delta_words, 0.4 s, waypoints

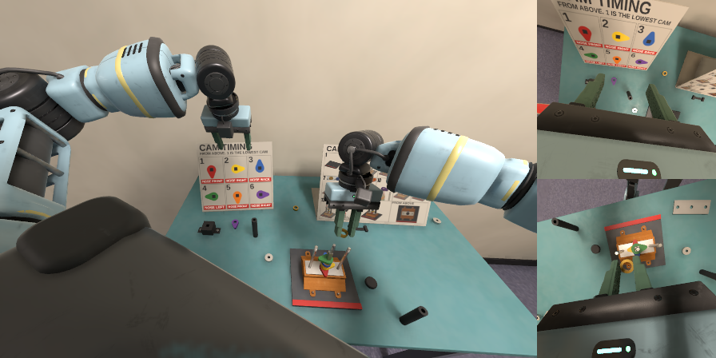R 190 388 257, -1 94 -34, -100 -1 2, 22. L -99 263 461, 1 94 34, 100 0 -4, 70. Base. Camera 598, 0 65 76, 100 0 0

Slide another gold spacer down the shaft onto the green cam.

R left 7 down 3 away 9 cw 1 close 5 L up 1 near 1 B500500500
